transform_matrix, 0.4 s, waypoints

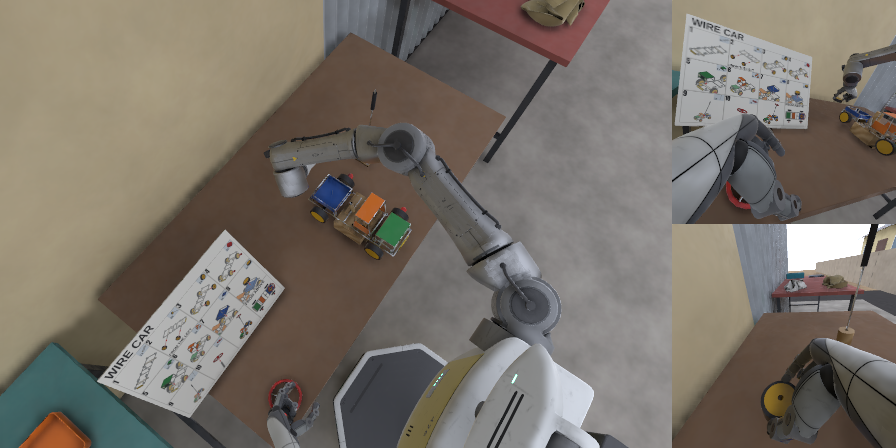R 795 -386 98, 59 -9 -80, -18 -98 -2, 35, tips 12 13 134, 17 81 136, 7 49 68, -11 47 60. L 343 142 93, 0 -77 -64, -100 0 0, 39, tips 12 -13 134, 16 -89 135, 7 -47 80, -11 -43 72. Base. Camera 298 92 1204, 21 -31 -93, -81 -59 1
right matrix: 0.784 -0.177 0.595 0.795 -0.153 -0.984 -0.090 -0.386 0.601 -0.020 -0.799 0.098; gripper: 0.035; thumb: 0.012 0.013 0.134; index: 0.017 0.081 0.136; middle: 0.007 0.049 0.068; ring: -0.011 0.047 0.060
left matrix: 0.000 -1.000 0.000 0.343 -0.641 0.000 -0.768 0.142 0.768 0.000 -0.641 0.093; gripper: 0.039; thumb: 0.012 -0.013 0.134; index: 0.016 -0.089 0.135; middle: 0.007 -0.047 0.080; ring: -0.011 -0.043 0.072
base: 0.000 0.000 0.000

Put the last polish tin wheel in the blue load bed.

right matrix: 0.643 -0.593 0.484 0.670 -0.490 -0.805 -0.335 -0.368 0.588 -0.022 -0.808 0.151; gripper: 0.020; thumb: 0.013 0.033 0.132; index: 0.018 0.062 0.132; middle: 0.007 0.048 0.068; ring: -0.011 0.046 0.060
left matrix: 0.001 -1.000 0.000 0.344 -0.642 -0.001 -0.767 0.142 0.767 0.001 -0.642 0.093; gripper: 0.040; thumb: 0.013 -0.013 0.134; index: 0.017 -0.089 0.135; ring: -0.011 -0.044 0.071
